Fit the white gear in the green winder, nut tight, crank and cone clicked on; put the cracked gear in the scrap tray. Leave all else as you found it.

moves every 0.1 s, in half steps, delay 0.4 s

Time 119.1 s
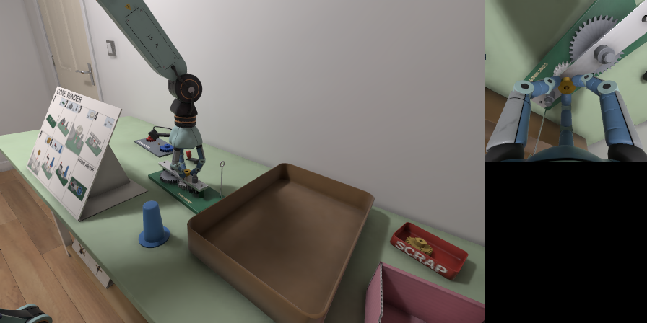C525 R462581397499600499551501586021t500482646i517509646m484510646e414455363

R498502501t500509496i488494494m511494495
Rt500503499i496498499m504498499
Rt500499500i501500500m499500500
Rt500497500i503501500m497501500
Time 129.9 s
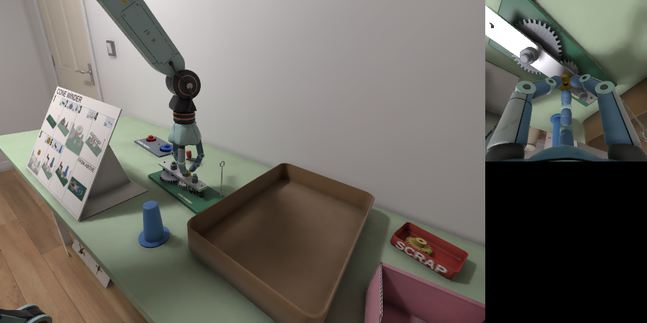C525 R462578397500600500579500438017t500484647i514508646m486509647e413454363

R498508501501620502500
R498506501501610502500t500501500
R501498502500572500500
R501490502500526500500
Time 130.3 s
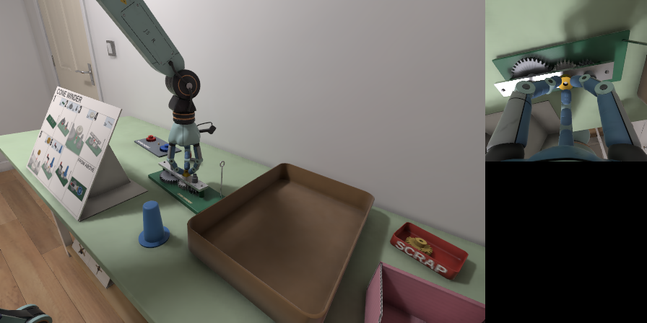C525 R462578397501600500501500400017t500483647i514508647m486509647e412454363

Ri500502500
R500496500i499500499m500501500
hold
Ri500499499m499502500
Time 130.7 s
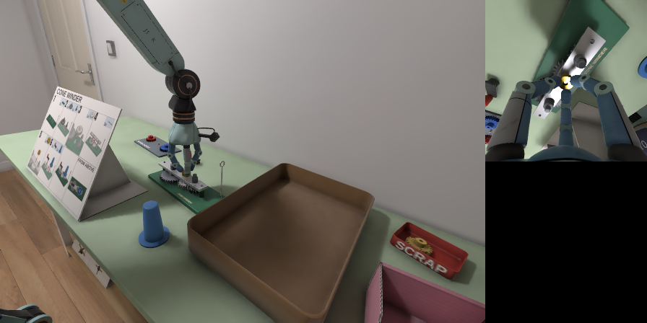C525 R462578397500600500433500426017t500483647i515508648m486508647e412453363

R500500500500492500500
R499500498500452500500
R499500498500408500500
R500500500500386500500
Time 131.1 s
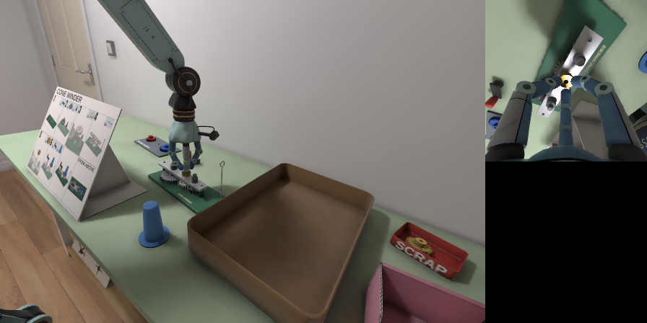C525 R462577397500600500432500427016t500484647i514509647m486507647e412453362

R500500500500382500500
R500502500498382501500
R500502500498382501500
R500500500501382502500
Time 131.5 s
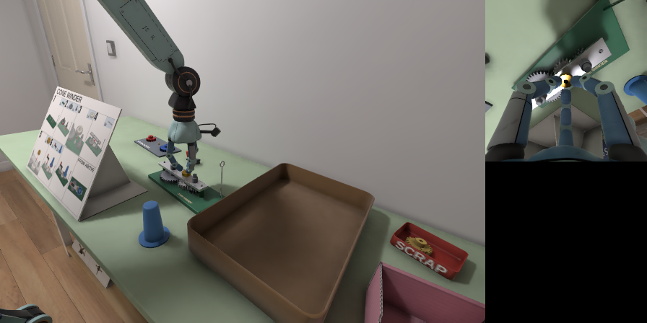C525 R462577397500600500472500404017t500484647i514508647m485508647e412453362

R500500500501382502500
R500500500500384500500
R500500500500384500500
R500500500500384500500
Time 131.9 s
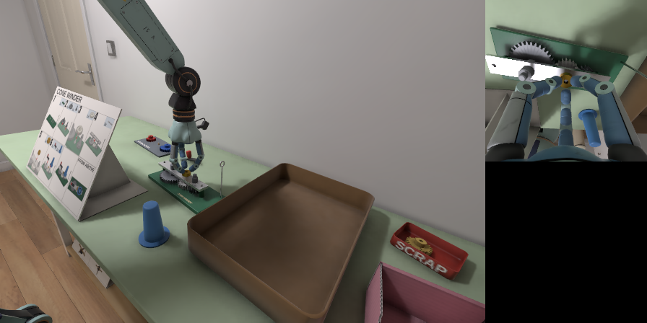C525 R462577397500600500559500419017t500484647i514508647m485508647e412453362

R500500500501384502500
R500500500501384502500
R500500500500382500500
R500500500500382500500
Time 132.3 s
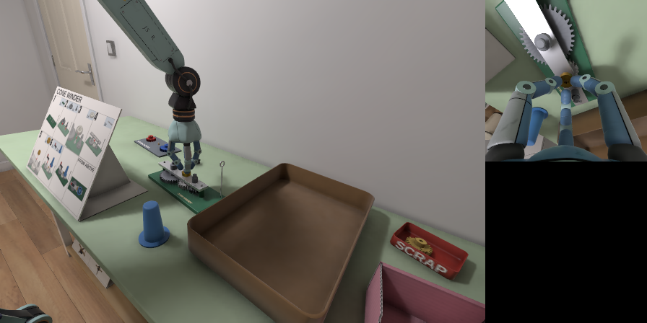C525 R462577397500600500600500495017t500484647i514508647m485508647e412453362

R500500500500382500500
R500502500500384500500
R500500500500382500500
R500500500500384500500
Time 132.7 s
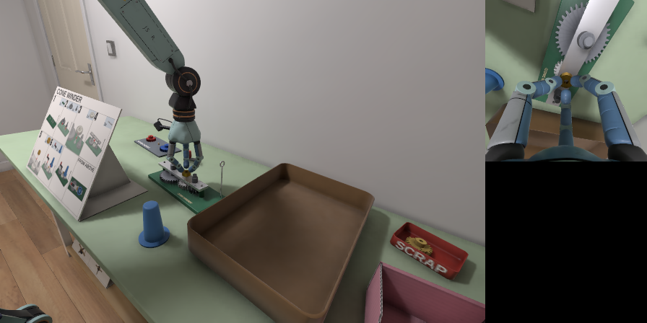C525 R462577397500600500566500575017t500484647i514508647m485508647e412453362

R500500500500384500500
R500500500500384500500
R500500500500382500500
R500500500500382500500
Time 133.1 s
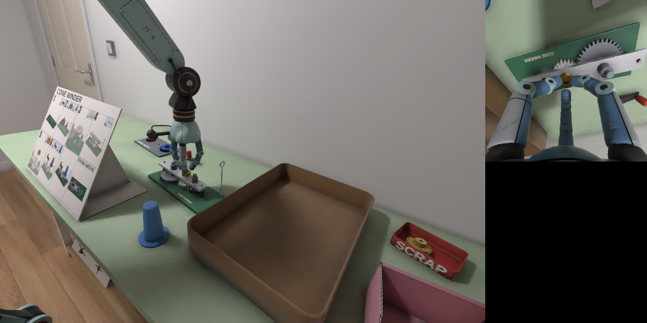C525 R462577397500600500483500598017t500484647i514508647m485508647e412453362

R500500500500384500500
R500500500500384500500
R500502500500392500500
R500512500500432500500
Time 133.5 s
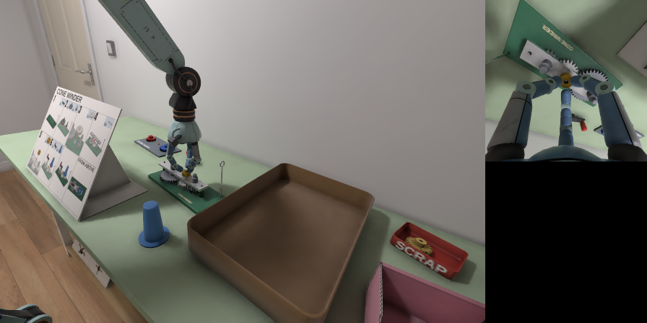C525 R462577397500600500412500548017t500484647i514508647m485508647e412453362

R500520500500484500500
R500514500499546498500
R500510500500594500500t500499501
R500508500500616500500m500499500
